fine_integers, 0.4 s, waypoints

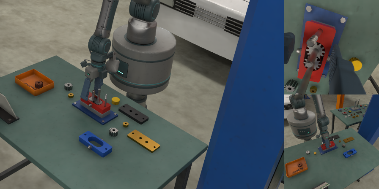R 431 190 73, 0 1 -100, -98 -20 0, 68. Base. Camera 1369 1477 1170, -57 -60 -56, -77 62 12
43062,19004,7326,-24281,19781,110,6766,0,0,0

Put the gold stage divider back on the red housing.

41878,24958,10975,-24180,19754,61,6767,43,-90,0
